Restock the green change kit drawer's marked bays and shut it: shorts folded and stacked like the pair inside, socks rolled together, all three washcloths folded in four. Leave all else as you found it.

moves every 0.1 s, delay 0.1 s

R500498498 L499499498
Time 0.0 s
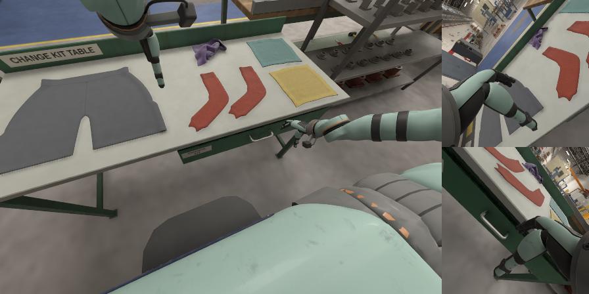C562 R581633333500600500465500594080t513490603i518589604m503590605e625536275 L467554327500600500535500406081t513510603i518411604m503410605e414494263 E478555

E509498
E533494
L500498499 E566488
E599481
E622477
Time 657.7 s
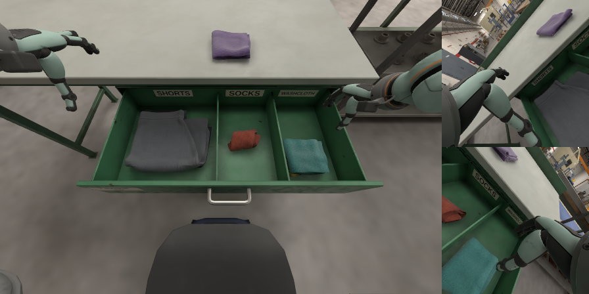C565 R576582309500600491501509600070t513498604i517581606m503581605e625518235 L433554310500600509500509400081t513531589i518390590m503390591e373548257 E500545

R496480512502500500500t500505501m500499500
R494472518503500500500t500516501i500491501m500495500
R492465523503500500500t500504500i500497500
R491462525504500500500t500502499i500498499m500495500
R492464523504500499500t500499499i500500499m500495500
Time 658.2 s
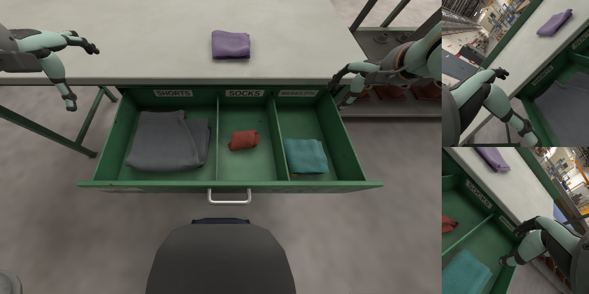C565 R574570318500600495501505600054t513509605i517575606m503577605e622515240 L433554310500600509500509400081t513531589i518390590m503390591e373548257 E500545

R493468520503500500500i500497500m500495500
R495477514i500495500
R497486507502500500500t500509500i500494500
R499493502t500501500i500499500
Rt500499500i500499500
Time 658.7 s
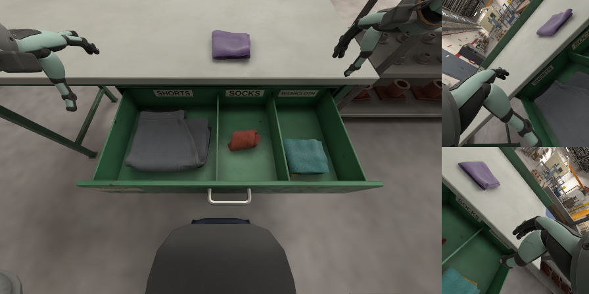C565 R571556328500600499501501600049t513509604i517571605m503571605e617510245 L433554310500600509500509400081t513531589i518390590m503390591e373548257 E500545

hold
hold
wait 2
R501498499
R503496500501501500500
R507492501503503501500
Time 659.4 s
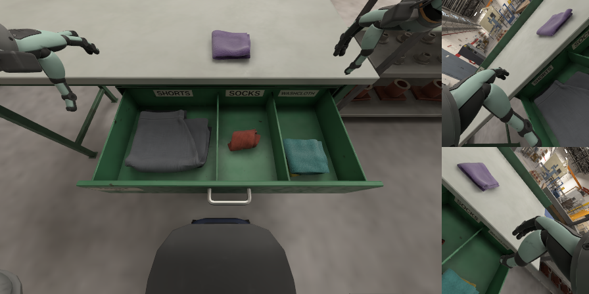C565 R571556328500600500501500600050t513508604i517570605m503571605e617510245 L433554310500600509500509400081t513531589i518390590m503390591e373548257 E500545

R513487503505504502500
R519482504507505503500
R524479504508506504500e507500487
R528476504510507504500e508500484
R532473504511508506500e509503483
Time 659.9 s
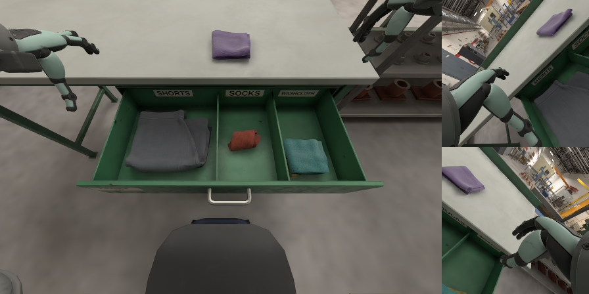C565 R579549330496599510510490599050t513508604i517570605m503571605e620511240 L433554310500600509500509400081t513531589i518390590m503390591e373548257 E500545

R535473503512508508500e511508481
R537474502513508509500e512512481
R537476502514508511500
R536479503515507513500
R532484505515506515500e513529491
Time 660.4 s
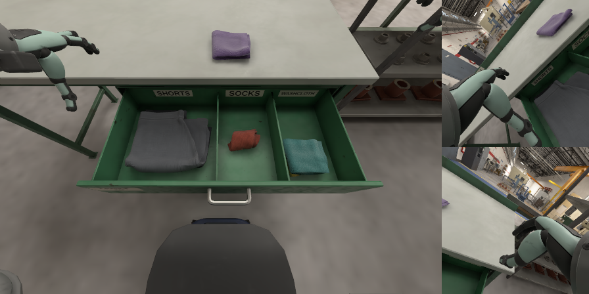C565 R598535333484592535528470591050t513508604i517570605m503571605e627517229 L433554311500600509500509400081t513531589i518390590m503390591e373548257 E500545

R524489508514504516500e511534498
R515493513514501517500e508536506
R504497517514499517500e505537512
R490498522513496517500e500536522 Le500502501
R477499527512493517500e495534532
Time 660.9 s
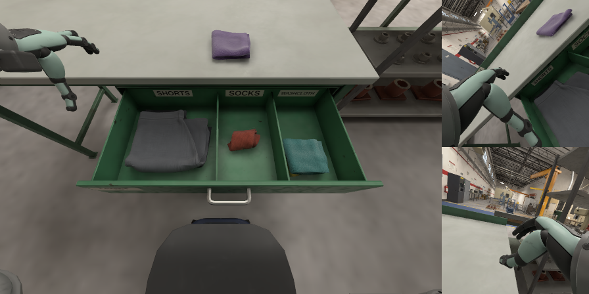C565 R609529340460571559544458580050t513508604i517570605m503571605e632536228 L433554311500600509500509400081t513531589i518390590m503390591e373548257 E500545

R466502531509492515500e489532541
R456507535504491511500e483529547
R446514537498490507500e475524555
R436521538492489501500
R426525535488488495500
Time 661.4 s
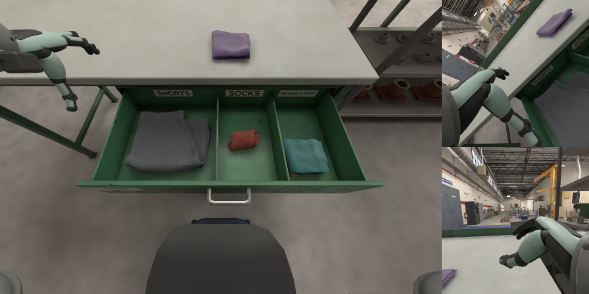C565 R589533359436552557541461582050t513508604i517570605m503571605e625552251 L433554310500600509500509400081t513531589i518390590m503390591e373548257 E500545

R417528528485487488500
R411530520483488481500e444495557
R414528511483490476500e438491551
R424524502485492473500e437488541
R438518496489495472500e440487531
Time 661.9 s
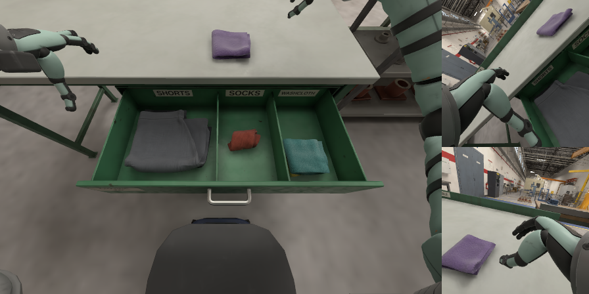C565 R544550374444579523514481597050t513508604i517570605m503571605e599551281 L433554310500600509500509400081t513531589i518390590m503390591e373547257 E500545

R451511492493498474500e446488522
R462505490496499476500e453489516
R470500490498500479500e459490511
R477497492499500483500e466492507
R484496493500500488500e475493504
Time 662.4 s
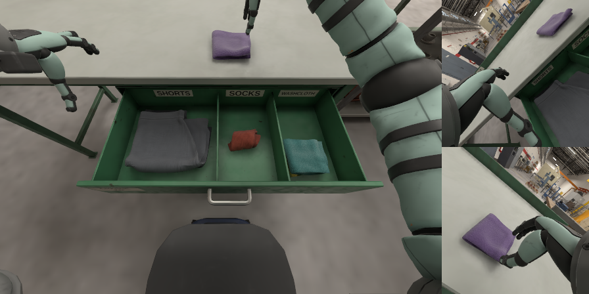C565 R519557371486599509503492600050t513508604i517570605m503571605e572545294 L433554310500600509500509400081t513531589i518390590m503390591e373548257 E500545

R491497494501500492500e484497502
R496496496501500496500
hold
hold
hold
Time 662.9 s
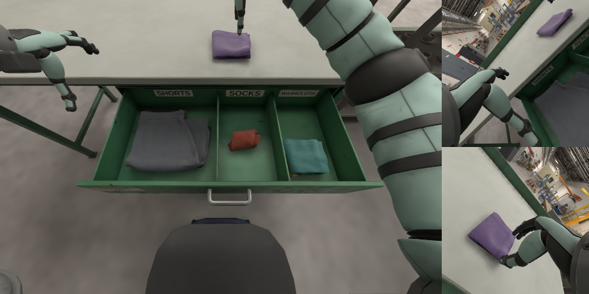C565 R514556369500600509501491600050t513508604i517570605m503571605e565543295 L433554310500600509500509400081t513531589i518390590m503390591e373548257 E500545

hold
R502499498
R503499498
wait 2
R501498498
hold
R500500499
